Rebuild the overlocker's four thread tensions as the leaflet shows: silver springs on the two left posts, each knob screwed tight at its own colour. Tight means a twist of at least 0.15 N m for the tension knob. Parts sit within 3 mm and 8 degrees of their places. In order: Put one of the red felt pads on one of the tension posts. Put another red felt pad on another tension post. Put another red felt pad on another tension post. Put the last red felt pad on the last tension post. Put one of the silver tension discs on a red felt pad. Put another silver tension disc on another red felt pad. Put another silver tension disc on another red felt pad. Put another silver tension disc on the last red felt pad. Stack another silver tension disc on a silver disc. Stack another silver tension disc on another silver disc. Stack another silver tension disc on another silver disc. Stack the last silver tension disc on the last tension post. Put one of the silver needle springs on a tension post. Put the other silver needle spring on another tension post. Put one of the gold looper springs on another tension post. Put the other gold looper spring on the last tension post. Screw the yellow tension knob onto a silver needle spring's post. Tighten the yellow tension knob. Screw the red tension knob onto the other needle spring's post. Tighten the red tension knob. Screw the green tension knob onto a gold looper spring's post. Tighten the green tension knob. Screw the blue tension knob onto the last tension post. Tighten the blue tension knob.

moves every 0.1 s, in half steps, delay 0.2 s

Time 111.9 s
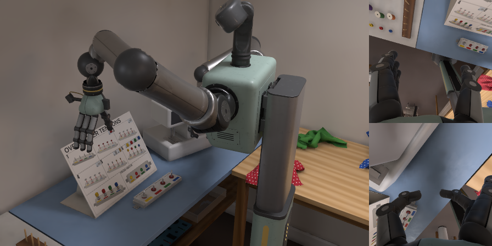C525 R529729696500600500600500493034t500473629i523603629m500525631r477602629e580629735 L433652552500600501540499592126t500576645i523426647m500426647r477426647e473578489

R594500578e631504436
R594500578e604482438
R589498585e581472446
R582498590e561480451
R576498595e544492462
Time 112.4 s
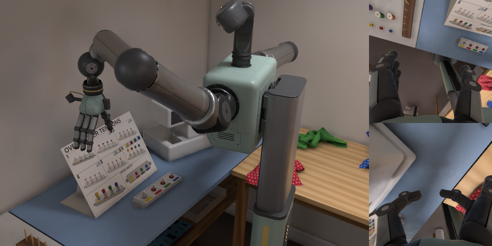C525 R556729721500600500600500493034t500473629i523603629m500525631r477602629e623629717 L433652552500600501540499592126t500576645i523426647m500426647r477426647e473578489

R569500600e522494477
R565508600e509494491
R564516598e501500502
R561526597e488502512
R560538594e475506522
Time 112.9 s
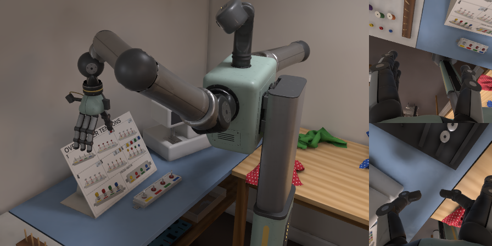C525 R573730746500600499600500493034t500473629i523603629m500525631r477602629e630628711 L433653552500600501540499592126t500576645i523426647m500426647r477426647e473578489

R559544587
R555546583
R540552561
R523554536
R510544513
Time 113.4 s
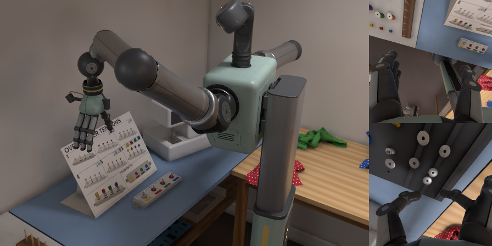C525 R589742771500600499600500493034t500473629i523603629m500525631r477602629e623629717 L433652552500600501540499592126t500576645i523426647m500426647r477426647e473578489

R504528500
R501512497
hold
R501498497502500499500
hold
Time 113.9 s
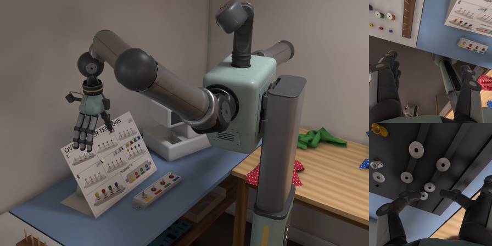C525 R591751774500600500600500492034t500473629i523603629m500525631r477602629e616631722 L433652552500600501540499592126t500576645i523426647m500426647r477426647e473578489

hold
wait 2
R500498496
R498498495
hold
hold
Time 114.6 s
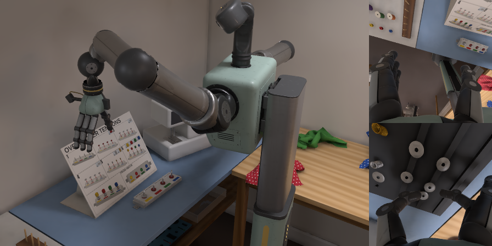C525 R591751774500600500600500492034t500473629i523603629m500525631r477602629e616631722 L433652552500600501540500592126t500576645i523426647m500426647r477426647e473578489

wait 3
R502506495
R502514495
R502518495
R501518497
R501514497
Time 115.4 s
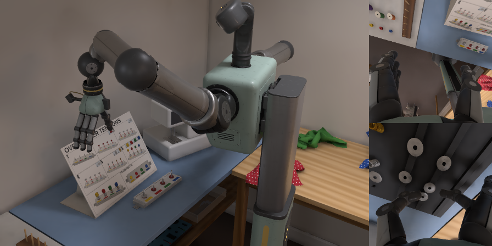C525 R591754773500600500600500493034t500473629i523603629m500525631r477602629e615631722 L433652552500600501540499592126t500576645i523426647m500426647r477426647e473578489

R501508497
R501502497
hold
hold
Rt500502500m500498500
Rt500505500m500495500
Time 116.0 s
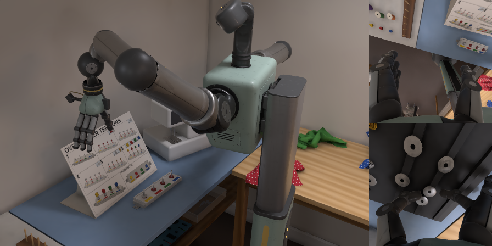C525 R591757773500600500600500492034t500473629i523603629m500525631r477602629e613631724 L433652552500600501540499592126t500576645i523426647m500426647r477426647e473578489

hold
Rt500504500m500495500
Rt500503500m500495500
Rm500495500
Rt500503500m500495500
Rt500504499m500495500
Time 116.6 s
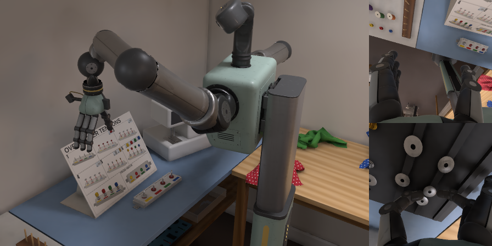C525 R591757773500600500600500492022t500478629i523603629m500518631r477602629e613631724 L433652552500600501540499592126t500576645i523426647m500426647r477426647e473578489

Rt500499499m500499500
Rt500501498i500498501m500497498r500499501
Rt500502498i500494505m500495497r500496504
R501496497i500494505r500493506
R501488497t500504499i500494505m500495498r500493506
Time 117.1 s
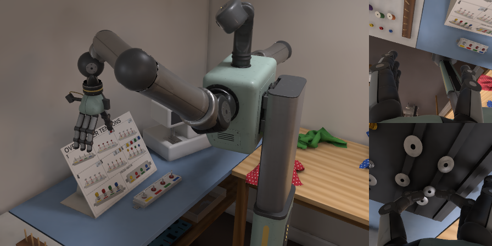C525 R591757773500600500600500492019t500479629i523601630m500515630r477602630e613631724 L433652552500600501540499592126t500576645i523426647m500426647r477426647e473578489

R501474497i500494505r500493505
R500456496i500493505m500495498
R492434482i500493504r500497502
R479416463i500494504r500495503e550486464
R463422438i500494504r500494504e551488462
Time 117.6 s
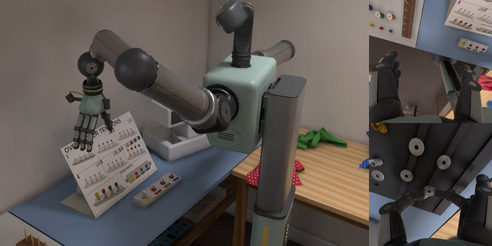C525 R590750772500600500600500492018t500480629i523592638m500515630r477592637e616630722 L433652552500600501540500592126t500576645i523426647m500426647r477426647e473578489

R449440416i500494504e540492467
R441452404i500496502r500496502e530494473
R438458401e522494481
R438470401e509498491
R435482395i500499500r500497501e501502502
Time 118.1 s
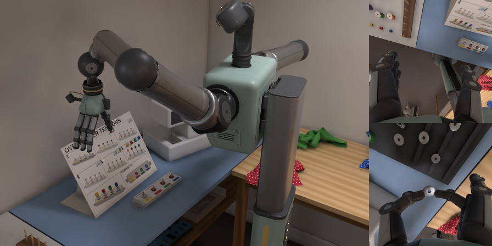C525 R576731750500600501600500493018t500480629i523583643m500515630r477585642e629627711 L433652552500600501540500592126t500576645i523426647m500426647r477426647e473577489

R437492394e488506512
R434496398e474506525 Le499498503
R426498404498500501500e453512541
R422498410
R414498416
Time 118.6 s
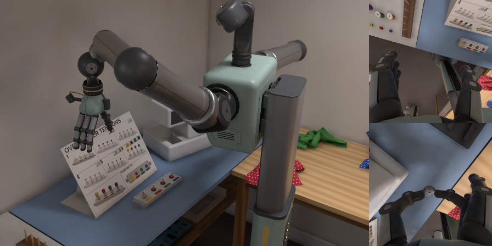C525 R560729725500600501600500492018t500480629i523582643m500515630r477582643e627628714 L433653552500600501540500592126t500576645i523426647m500426647r477426647e473577489

R410500418
R408500418
R408498418
R411498419
R415498413498500501500
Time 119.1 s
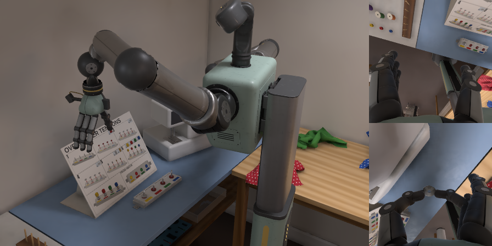C525 R536729702500600501600500493018t500480629i523582643m500515630r477582643e600631730 L433652552500600501540500592126t500576645i523426647m500426647r477426647e473577489

R420498409e336502510
R423498403e321482493
R426496404e319464472
R430498402e331470456
R430502402e348488441
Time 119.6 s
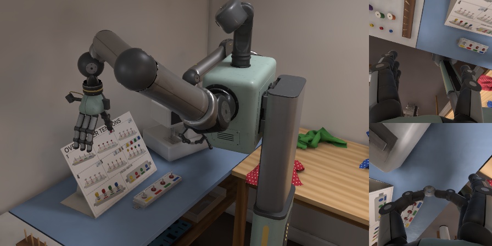C525 R513729678500600500600500493018t500480629i523582643m500515630r477582643e555633735 L433652552500600501540500592126t500576645i523426647m500426647r477426647e473578489

R432506401498502501500e362488426
R432510401e372490415
R431516406e392504415
R433520405e410520413
R434522407
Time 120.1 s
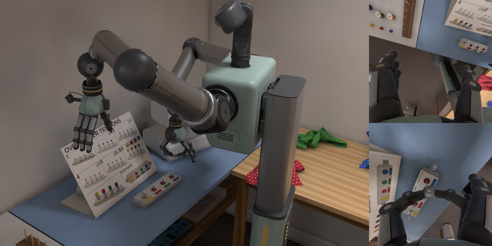C525 R491732649500600501600500491018t500480629i523582643m500515630r477582643e509628712 L433653551500600501540499592126t500576645i523426647m500426647r477426647e473578489

R440522415
R447522425
R460526441
R474528461
R487526482
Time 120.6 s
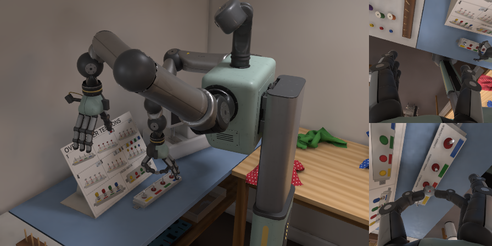C525 R476738628501600500600499492018t500480629i523582643m500515630r477582643e494634693 L433653551500600501540499592126t500576645i523426647m500426647r477426647e473578489

R496520495
R501510502
R503502501
hold
hold
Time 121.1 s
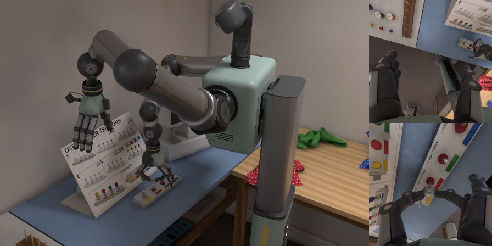C525 R473743624500600500600500492018t500480629i523582643m500515630r477582643e491639687 L433653551500600501540499592126t500576645i523426647m500426647r477426647e473578489

hold
hold
R504498505
hold
hold
hold
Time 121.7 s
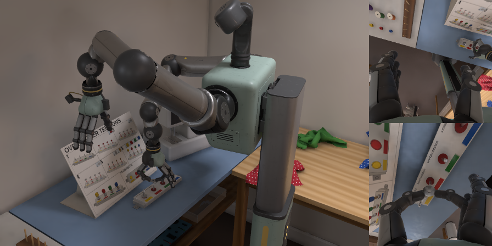C525 R473743624500600500600500492018t500480629i523582643m500515630r477582643e491639687 L433653551500600501540499592126t500576645i523426647m500426647r477426647e473578489

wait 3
R504500500
R506504499
R506506499
R503504501
R503504501
R503504501
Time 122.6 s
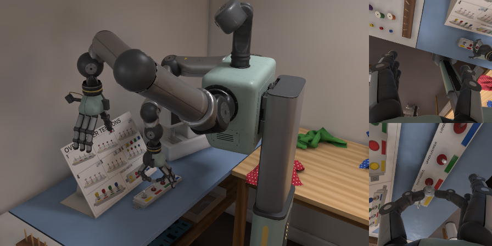C525 R474744624500600500600500492018t500480629i523582643m500515630r477582643e491639687 L433653551500600501540499592126t500576645i523426647m500426647r477426647e473578489

R503504501
R503506501
R503506501
R503508501
R503510501
